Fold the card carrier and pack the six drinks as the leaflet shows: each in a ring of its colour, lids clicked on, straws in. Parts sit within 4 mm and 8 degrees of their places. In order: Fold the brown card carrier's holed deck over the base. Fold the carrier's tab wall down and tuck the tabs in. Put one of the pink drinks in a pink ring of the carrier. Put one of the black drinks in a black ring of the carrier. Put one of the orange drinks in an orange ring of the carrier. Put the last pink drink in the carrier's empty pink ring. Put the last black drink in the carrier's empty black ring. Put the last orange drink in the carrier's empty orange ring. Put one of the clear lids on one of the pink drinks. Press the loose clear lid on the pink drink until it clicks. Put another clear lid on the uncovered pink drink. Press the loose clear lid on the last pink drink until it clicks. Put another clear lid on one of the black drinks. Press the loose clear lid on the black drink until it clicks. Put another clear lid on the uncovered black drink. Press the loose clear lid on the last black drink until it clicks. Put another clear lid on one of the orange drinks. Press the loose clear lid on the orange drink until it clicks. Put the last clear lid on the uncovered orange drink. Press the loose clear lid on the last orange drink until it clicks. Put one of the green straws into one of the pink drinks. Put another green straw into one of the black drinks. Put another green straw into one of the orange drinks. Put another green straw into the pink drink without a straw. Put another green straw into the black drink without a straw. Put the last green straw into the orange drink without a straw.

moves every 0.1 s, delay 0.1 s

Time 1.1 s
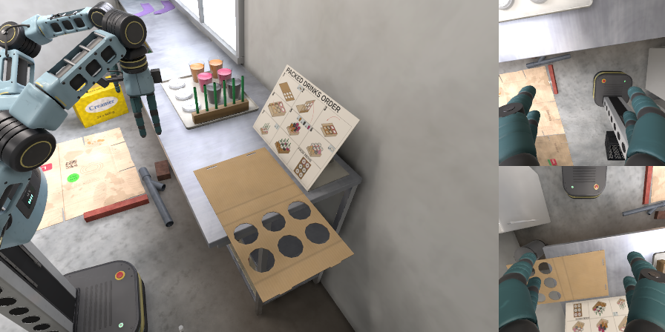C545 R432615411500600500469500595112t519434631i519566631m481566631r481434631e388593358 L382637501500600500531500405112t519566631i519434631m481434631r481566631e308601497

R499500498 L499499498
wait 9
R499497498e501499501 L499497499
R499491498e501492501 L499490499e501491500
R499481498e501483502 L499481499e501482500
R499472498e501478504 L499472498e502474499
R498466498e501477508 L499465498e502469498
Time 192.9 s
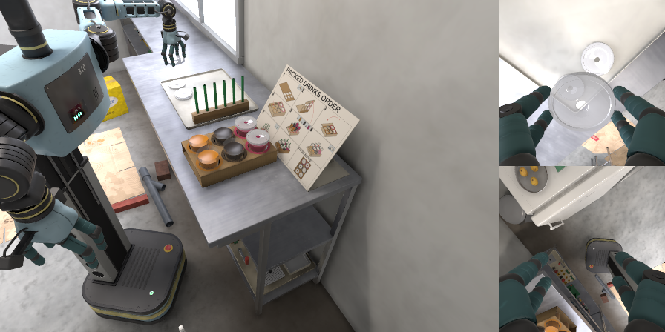C545 R415628320500600500400500505084t518450632i519550631m481550631r481450631e348606305 L414656587500600501463501407077t519547631i519453631m481453631r481548632e347595549

L534489432499499500500
L534495431
L534498430499499500500e519502509
L534499430499499500500e527505512
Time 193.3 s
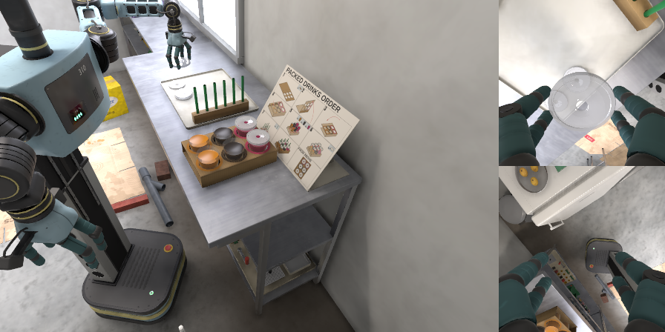C545 R415628320500600500400500505084t518450632i519550631m481550631r481450631e348606305 L425652566500600501464501407077t519547631i519453631m481453631r481548632e351593551

L534500430
L535500430499499500500
L535500430
L535500430499499500500
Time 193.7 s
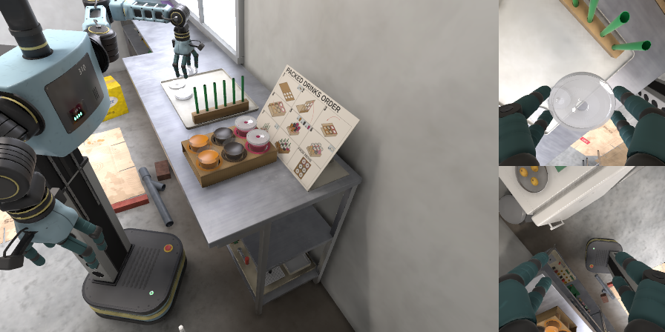C545 R415628320500600500400500505084t518450632i519550631m481550631r481450631e348606305 L436652545500600501465501406077t519547631i519453631m481453631r481548632e362594555

L535500429499499499500
L534500429499498499500
L534500430
L534500430
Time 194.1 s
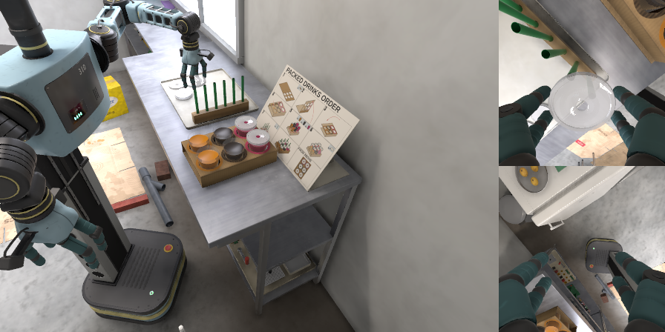C545 R415628320500600500400500505084t518450632i519550631m481550631r481450631e348606305 L447652523500600501466501406077t519547631i519453631m481453631r481548632e382597558

L534500430
L534500430498499500500
L534499430
L534499430499499499500
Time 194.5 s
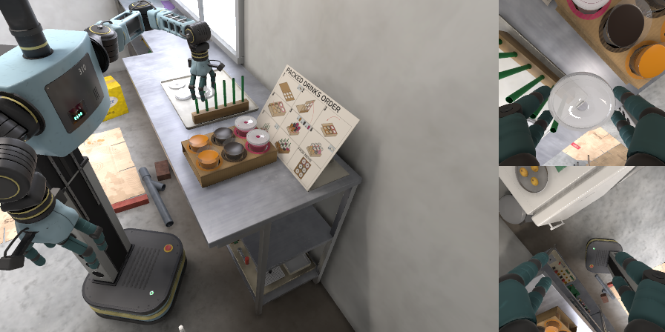C545 R415628320500600500400500505084t518450632i519550631m481550631r481450631e348606305 L458652502499600501467500405077t519547631i519453631m481453631r481548632e406602553

L533499430e568510460
L533499430500499499500e565507453
L534500431e560504448
L533501432499499499500
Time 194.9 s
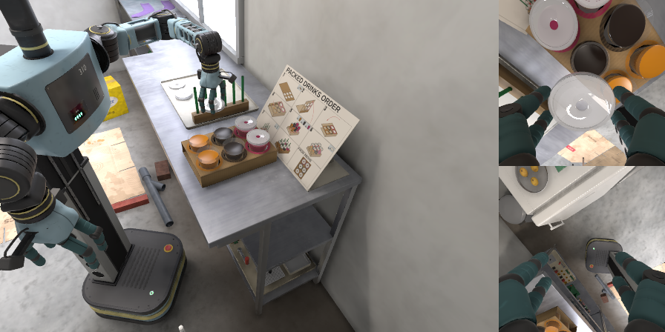C545 R415628320500600500400500505084t518450632i519550631m481550631r481450631e348607305 L469652480499600501468500405077t519547631i519453631m481453631r481548632e427605539

L530511438499499499500
L526522446
L518528463
L510529479
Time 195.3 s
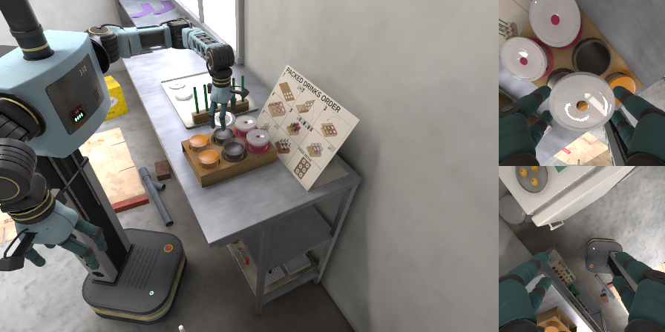C545 R415628320500600500400500505084t518450632i519550631m481550631r481450631e348607305 L478656461499600500469500405077t519547631i519453631m481453631r481548632e438608524

L504521492
L501512498
hold
hold
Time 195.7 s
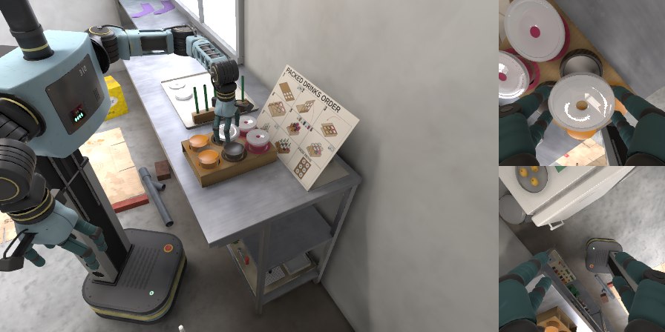C545 R415628320500600501400500505084t518450632i519550631m481550631r481450631e348607305 L480662457500600500469500405077t519547631i519453631m481453631r481548632e439610522

hold
L499500501
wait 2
L498500502
L498500503
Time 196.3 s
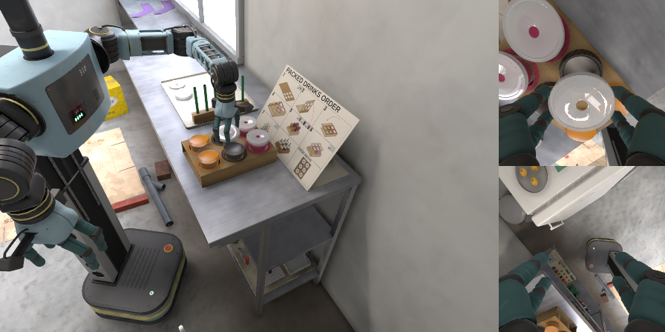C545 R415628320500600501400500505084t518450632i519550631m481550631r481450631e348607305 L480663457500600500469500405077t519547631i519453631m481453631r481548632e439610522

hold
hold
hold
L505506499
L511513497
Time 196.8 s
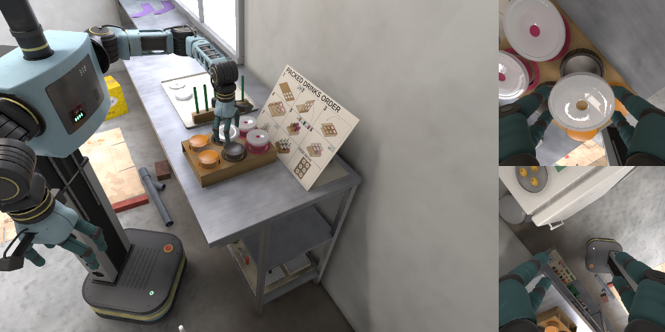C545 R415628320500600501400500505084t518450632i519550631m481550631r481450631e348607305 L480663458500600500469500405077t519547631i519453631m481453631r481548632e439610522

L514523495
L514530496
L510529497
L505524499
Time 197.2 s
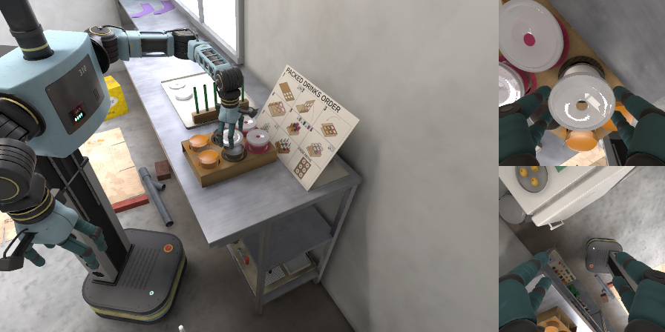C545 R415628320500600501400500505084t518450632i519550631m481550631r481450631e348607305 L484670456499600500469500405077t519547631i519453631m481453631r481548632e441613518

L501515500
hold
hold
hold
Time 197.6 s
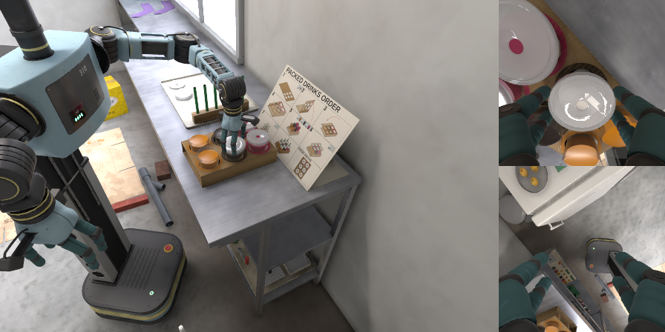C545 R415628320500600501400500505084t518450632i519550631m481550631r481450631e348607305 L485675456500600500469500405077t519547631i519453631m481453631r481548632e441614518

Lt499498500i500503500m500504500r500497500
Lt500499500i500501500m500501500r500499500
L499500501500501500500t500501500i500499500m500499500r500501500
L499499501t500503500i500498500m500498500r500503500
L499493501i500498500m500498500r500502500
L499486501
L499481501i500498500r500499500
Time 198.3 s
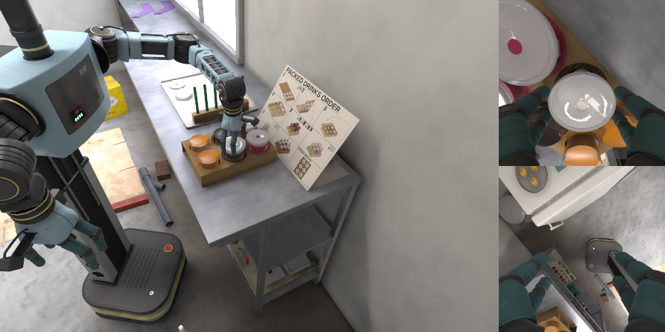C545 R415628320500600501400500505084t518450632i519550631m481550631r481450631e348607305 L485674456500600500469500405082t519549631i519451631m481451631r481550631e441614518

L499481501t500501500m500499500r500500499
L499486501
Lr500501500
L499496501
